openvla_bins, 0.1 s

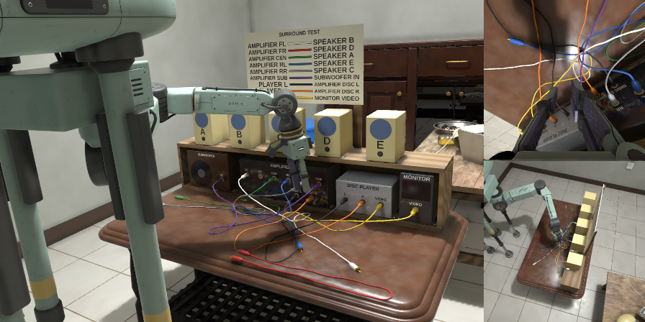R 177 66 1262, 25 91 33, -30 -25 92, 23. Base. Camera 562, -8 -96 -28

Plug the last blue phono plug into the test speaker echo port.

125 129 121 130 151 137 50 128 128 128
